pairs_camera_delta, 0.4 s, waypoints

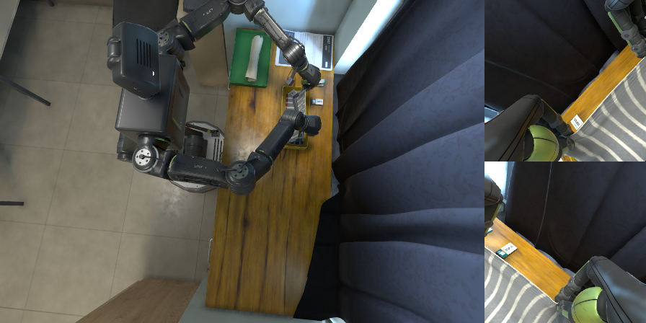R 281 -159 1063, -1 6 100, 100 -5 2, 0, tips 14 42 124, 21 49 125, 3 52 127, -12 47 122, -27 49 109. L 294 -338 1106, 2 16 99, -96 -29 6, 0, tips 14 -43 124, 21 -52 126, 4 -49 124, -13 -46 122, -28 -49 110. Base. Camera 1922, 0 -20 -98

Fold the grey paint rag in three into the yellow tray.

R: position x=+18 y=+5 z=+18 rotation rx=+0.0 ry=+0.1 rz=+0.0 thumb thumb_x=+4 thumb_y=+21 thumb_z=-10 index index_x=-1 index_y=-13 index_z=-6 middle middle_x=+1 middle_y=-8 middle_z=-5 ring ring_x=+0 ring_y=+1 ring_z=+0 little little_x=+0 little_y=+0 little_z=+0 | L: position x=+17 y=+5 z=+17 rotation rx=+0.0 ry=+0.1 rz=+0.0 thumb thumb_x=+3 thumb_y=-22 thumb_z=-10 index index_x=-2 index_y=+15 index_z=-6 middle middle_x=+0 middle_y=+5 middle_z=-2 ring ring_x=+0 ring_y=+0 ring_z=+0 | base forward=+0 left=+0 turn_left=+0.0
